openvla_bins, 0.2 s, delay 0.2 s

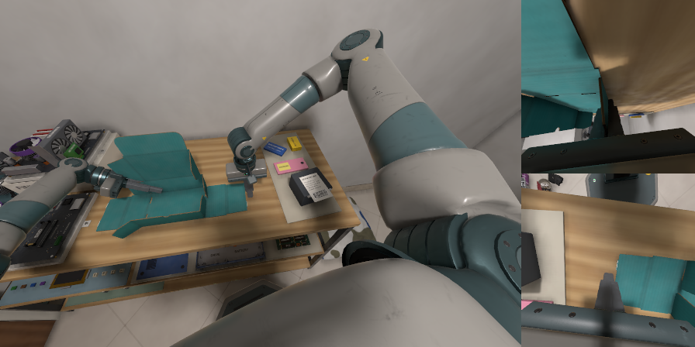R -42 79 686, 3 63 77, -99 13 -7, 0. L -411 63 704, 84 28 47, -15 -70 69, 3. Base. Head -24 50. Camera 607, 0 -64 -77

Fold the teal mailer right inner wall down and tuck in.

127 133 136 128 127 127 1 128 128 128 128 128 128 0 128 128 128 128 128
